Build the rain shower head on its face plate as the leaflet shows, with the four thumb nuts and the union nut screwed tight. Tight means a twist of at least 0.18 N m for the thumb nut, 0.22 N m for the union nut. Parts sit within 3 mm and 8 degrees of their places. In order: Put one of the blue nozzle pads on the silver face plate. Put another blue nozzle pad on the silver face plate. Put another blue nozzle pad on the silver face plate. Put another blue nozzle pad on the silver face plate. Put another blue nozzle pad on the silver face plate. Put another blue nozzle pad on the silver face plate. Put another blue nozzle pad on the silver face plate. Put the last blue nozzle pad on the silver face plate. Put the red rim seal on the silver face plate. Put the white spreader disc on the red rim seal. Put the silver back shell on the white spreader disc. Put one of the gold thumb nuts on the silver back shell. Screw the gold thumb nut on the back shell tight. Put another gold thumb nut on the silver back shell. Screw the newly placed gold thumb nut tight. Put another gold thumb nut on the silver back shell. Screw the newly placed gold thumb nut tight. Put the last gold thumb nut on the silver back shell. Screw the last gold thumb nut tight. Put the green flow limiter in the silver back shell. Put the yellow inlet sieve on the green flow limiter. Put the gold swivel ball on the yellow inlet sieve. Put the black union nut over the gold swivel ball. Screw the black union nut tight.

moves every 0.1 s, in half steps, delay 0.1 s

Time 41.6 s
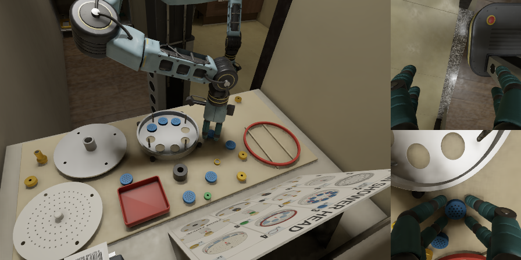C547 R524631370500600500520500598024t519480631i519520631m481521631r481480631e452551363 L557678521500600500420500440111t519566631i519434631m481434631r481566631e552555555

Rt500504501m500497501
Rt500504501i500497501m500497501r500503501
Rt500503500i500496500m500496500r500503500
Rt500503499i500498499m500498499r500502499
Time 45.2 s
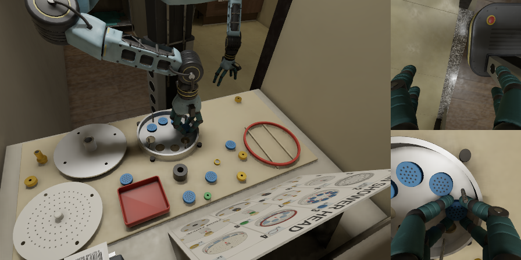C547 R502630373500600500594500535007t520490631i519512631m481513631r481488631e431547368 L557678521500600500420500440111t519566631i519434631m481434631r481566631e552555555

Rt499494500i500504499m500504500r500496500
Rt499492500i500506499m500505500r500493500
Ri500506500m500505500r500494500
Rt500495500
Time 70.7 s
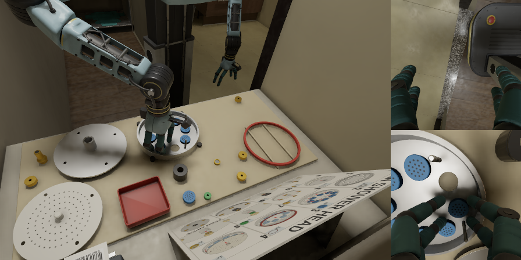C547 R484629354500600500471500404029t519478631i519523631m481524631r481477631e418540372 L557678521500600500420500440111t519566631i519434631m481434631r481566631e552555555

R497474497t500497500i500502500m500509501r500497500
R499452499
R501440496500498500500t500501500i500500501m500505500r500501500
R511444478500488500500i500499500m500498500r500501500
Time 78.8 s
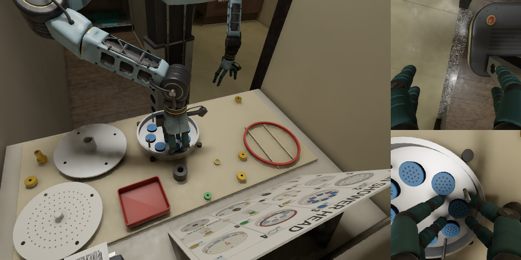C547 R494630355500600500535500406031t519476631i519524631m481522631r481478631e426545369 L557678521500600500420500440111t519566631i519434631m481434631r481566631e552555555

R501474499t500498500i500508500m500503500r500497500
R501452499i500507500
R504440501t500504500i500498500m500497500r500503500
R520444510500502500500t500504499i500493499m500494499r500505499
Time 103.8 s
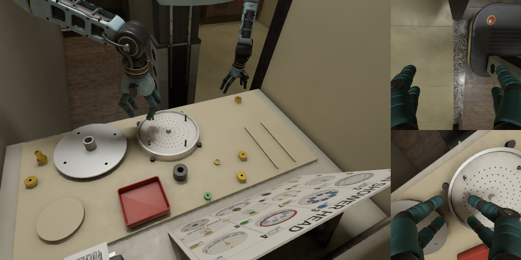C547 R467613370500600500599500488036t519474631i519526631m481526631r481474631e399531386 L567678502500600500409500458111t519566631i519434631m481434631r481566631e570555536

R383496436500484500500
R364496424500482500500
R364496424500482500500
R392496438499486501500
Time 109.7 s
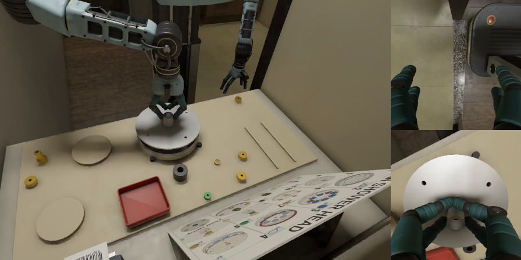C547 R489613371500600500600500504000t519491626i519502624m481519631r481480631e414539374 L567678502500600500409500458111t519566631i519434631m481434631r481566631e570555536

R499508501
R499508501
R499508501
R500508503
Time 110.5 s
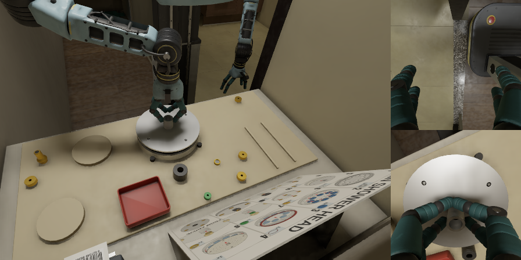C547 R488616372499600502600500507000t519491626i519502624m481519631r481480631e415541374 L567678502500600500409500458111t519566631i519434631m481434631r481566631e570555536

hold
R499498501
hold
hold
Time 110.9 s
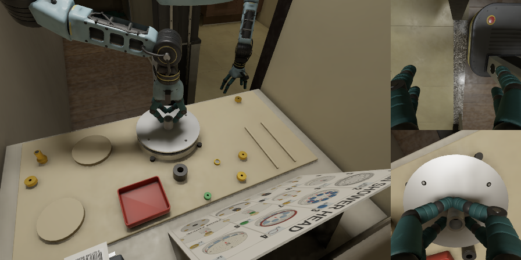C547 R488616372500600502600500507000t519491626i519502624m481519631r481480631e415541374 L567678502500600500409500458111t519566631i519434631m481434631r481566631e570555536

R499508501
R499516501
R499518501
R500512500i500492496m500472486r500529486
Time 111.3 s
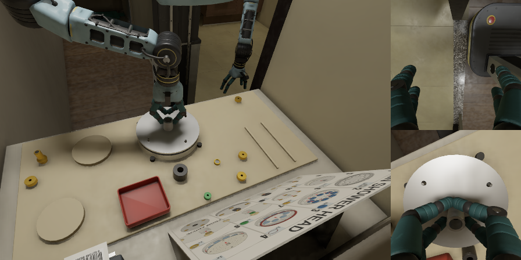C547 R488618372499600502600500507000t519491626i519502624m481519631r481480631e415541374 L567678502500600500409500458111t519566631i519434631m481434631r481566631e570555536

R500506500t499500500i500499500m500480491r500521491
R501504501t500489504i500515505m500496498r500504498
Rt500482504i500525506m500508500r500492500
Rt500483504i500524506m500510501r500491501
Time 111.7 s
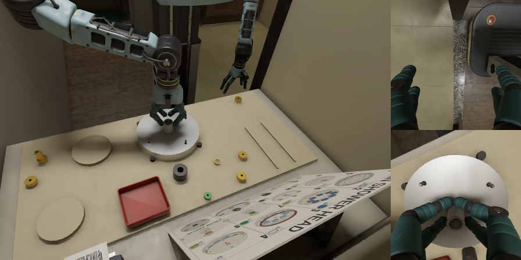C547 R488620372500600502600500507008t518485629i519509627m481520630r481479631e416542374 L567678502500600500409500458111t519566631i519434631m481434631r481566631e570555536

R499498501m500510501r500491501
Rm500505500r500496500
Rm500501500
R500498500t500498500i500503500m500501500r500499500
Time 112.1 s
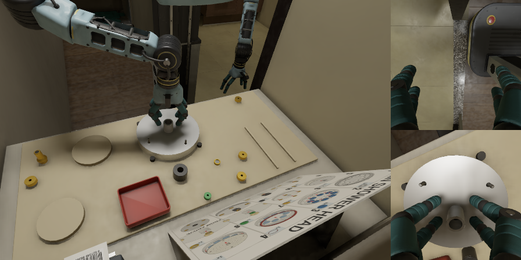C547 R488620372500600502600500507041t518471631i519528631m481530631r481471631e416542374 L567678502500600500409500458111t519566631i519434631m481434631r481566631e570555536

R500488500497500500500
R499476501496500499500t500497500i500503500m500503500r500497500
R499466501m500502500
R503466505t500507500i500494500m500494500r500507500
R522474517t500512500i500488500m500488500r500512500
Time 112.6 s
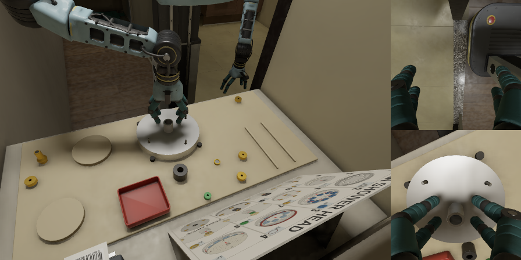C547 R488617372500600500600500507046t518468631i519531631m481531631r481469631e415541375 L567678502500600500409500458111t519566631i519434631m481434631r481566631e570555536

R549486533t500512500i500488500m500488500r500512500
R581494553t500506498i500491498m500491498r500509498e576526469
R605498569t500503500i500496500m500496500r500504500
R622504582t500507498i500490497m500491497r500510497
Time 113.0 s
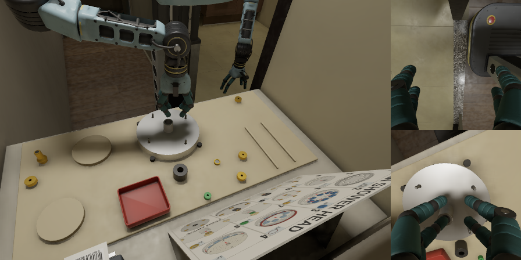C547 R495613376500600500600500507022t518481631i519519631m481520631r481480631e421543372 L567678502500600500409500458111t519566631i519434631m481434631r481566631e570555536

R630508589t500499500i500501500m500501500r500499500
R634512593t500499501i500502501m500501501r500498501
R633512594
R635514596
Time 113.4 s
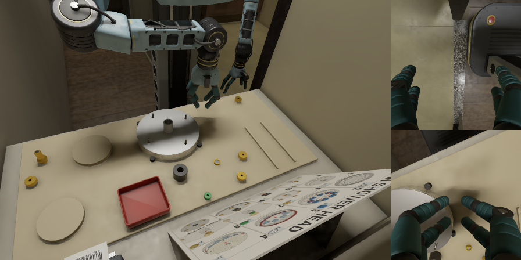C547 R517615391499600500600501507018t518482631i519516630m481517630r481483630e445552368 L568678502500600500409500458111t519566631i519434631m481434631r481566631e570555536

R633514594e648526544
R623514588
R608514577
R583512557
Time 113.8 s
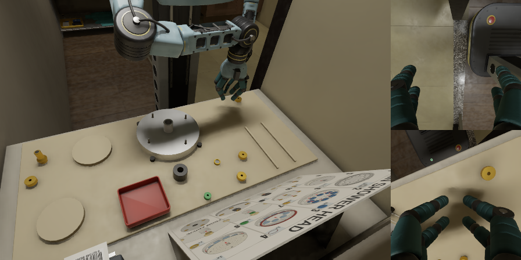C547 R541617406499600500600501507020t518482631i519518631m481518631r481482631e472557375 L568678502500600500409500458111t519566631i519434631m481434631r481566631e570555537

R558512541
R530508521
hold
hold
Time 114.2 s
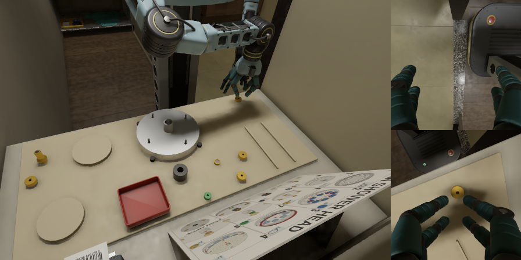C547 R553619415499600500600501507020t518482631i519518631m481518631r481482631e484558383 L568678502500600500409500458111t519566631i519434631m481434631r481566631e570555537

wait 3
R497500500
hold
hold
R496522510
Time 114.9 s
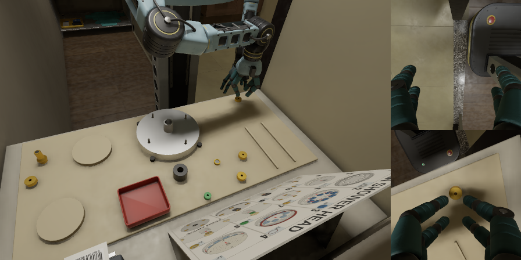C547 R553620415500600500600500507020t518482631i519518631m481518631r481482631e484559383 L568678502500600500409500458111t519566631i519434631m481434631r481566631e570555537

R494544519
R496556520
R497550513
R498538506
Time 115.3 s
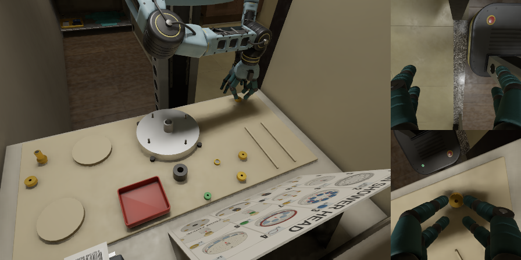C547 R553626417500600500600500507020t518482631i519518631m481518631r481482631e484561385 L568678502500600500409500458111t519566631i519434631m481434631r481566631e570555537

R497526500t500506500i500495500m500495500r500505500
R497516500
R497508500t500506500i500495500m500495500r500506500
Rt500506500i500495500m500495500r500506500
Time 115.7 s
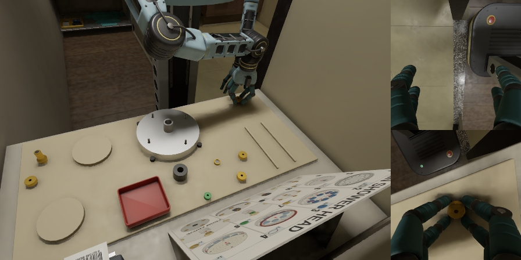C547 R553631418500600500600500507012t518486632i519515631m481515631r481485631e484563387 L568678502500600500409500458111t519566631i519434631m481434631r481566631e570555537

Rt500506500i500495500m500495500r500506500
Rt500506500i500494500m500495500r500506500
Ri500494500m500495500r500506500
Rt500503499i500494500m500494500
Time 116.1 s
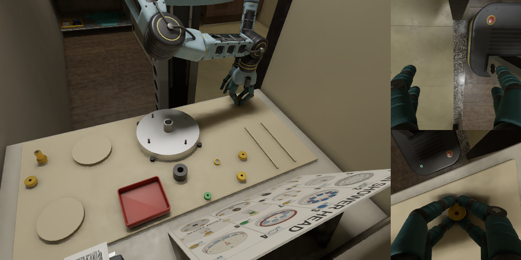C547 R553632418500600500600500507001t518493632i519510631m481510631r481491631e484563387 L568678502500600500409500458111t519566631i519434631m481434631r481566631e570555537

R497498500t500506497i500494497m500494497r500506497
R497488500t500508496i500490495m500489495r500510495
R497476500t500508497i500489495m500489495r500510495
R497466500t500508497i500489495r500510495
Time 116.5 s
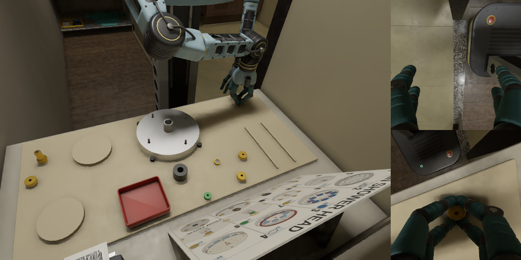C547 R553631418500600500600500507000t519495631i519507631m481507631r481494631e484563387 L568678502500600500409500458111t519566631i519434631m481434631r481566631e570555537

R494462498500496500500
R477454490500476500500m500490495
R453450480500452500500e469468454
R422460468500424500500e442460435
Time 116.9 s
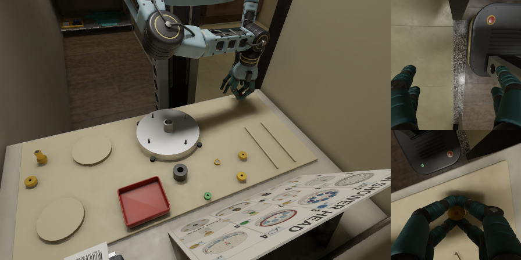C547 R552625417500600500599500511000t519496631i519507631m481507631r481495631e483561384 L568678502500600500409500458111t519566631i519434631m481434631r481566631e570555537

R396476458499400501500
R377488449500382503500
R366492446500372503500
R364494446500368503500
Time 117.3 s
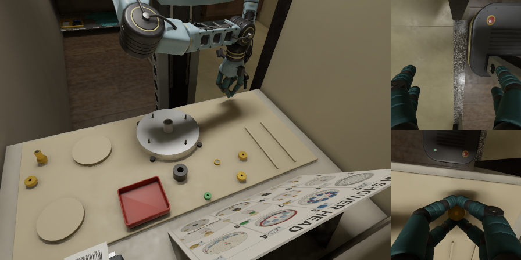C547 R536619411501600499580500560000t519496631i519507631m481507631r481495631e470554373 L568678502500600500409500458111t519566631i519434631m481434631r481566631e570555536

R364494446500366503500
R364494446500366503500e378424469
R363494443500366503500e371420482
R362494444500366503500e368420498
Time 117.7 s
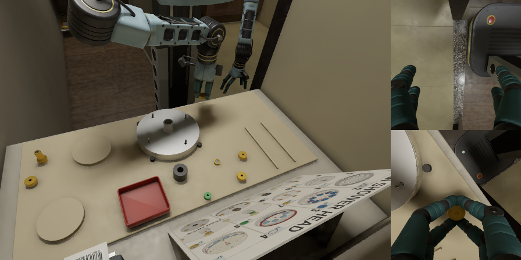C547 R513618401501600500513500599000t519496631i519507631m481507631r481495631e449543364 L568678502500600500409500458111t519566631i519434631m481434631r481566631e570555536

R365494444499368501500
R375494451499376501500t500504498i500493497r500509496
R390496458499390501500m500491496e375466550
R416500468500414503500e401490551
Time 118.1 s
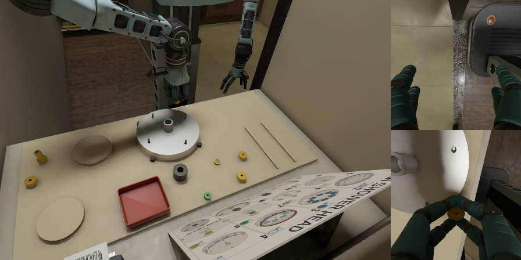C547 R490617391501600500439501579000t519498630i519504630m481507631r481495631e425530366 L567678502500600500409500458111t519566631i519434631m481434631r481566631e570555537

R441502477500440503500i500492496m500490496e429502544
R467502486499466501500t499504498e459504528
R484502494
R496500499499496501500
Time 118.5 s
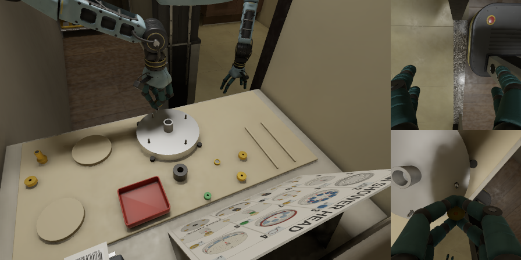C547 R478617387501600500412501547000t519498630i519504630m481507631r481495631e411528374 L567678502500600500409500458111t519566631i519434631m481434631r481566631e570555536

Rm500490495r500510495
R500500500
R497500497500498500500i500493497m500491496r500508496
R490502481500480500500
